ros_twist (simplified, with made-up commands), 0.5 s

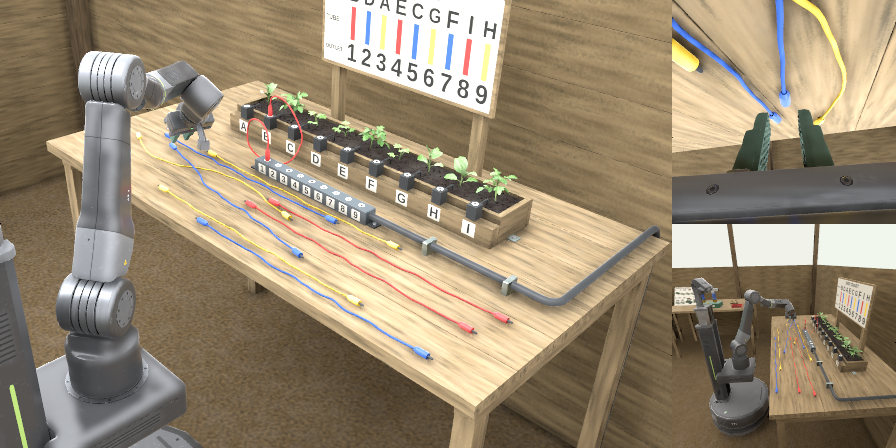R 545 395 54, 14 69 -71, -98 20 0, 24. Base. Camera -504 -1162 866, 63 59 -50, 70 -71 4

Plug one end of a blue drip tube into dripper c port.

twist: {linear: {x: 0.015, y: 0.067, z: -0.061}, angular: {x: 0.00, y: 0.00, z: 0.00}}
gripper: {position: 0.024}
cmd_vel: {linear: {x: 0.000, y: 0.000}, angular: {z: 0.000}}
